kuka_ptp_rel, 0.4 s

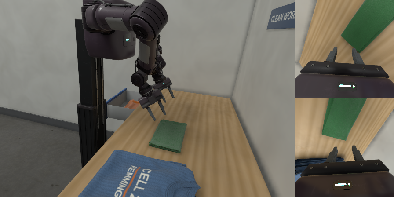R joints 93 29 -138 130 -45 -57 57, 355 -125 979, 52 5 -85, 73 50 47, 48. L joints 23 53 -71 130 -32 -78 50, 353 131 979, 52 5 -85, -73 -50 -47, 48. Torso joints 900. Base. Camera 517 -919 1372, -26 90 -36, 95 30 7

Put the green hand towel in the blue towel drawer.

R: PTP_REL {A1 -3.22, A2 2.93, A3 6.73, A4 -5.45, A5 -5.31, A6 10.20, A7 -14.49}
L: PTP_REL {A1 -25.42, A2 -16.56, A3 35.54, A4 -5.54, A5 -16.82, A6 0.31, A7 -2.43}
SET_torso({t1 0.9})
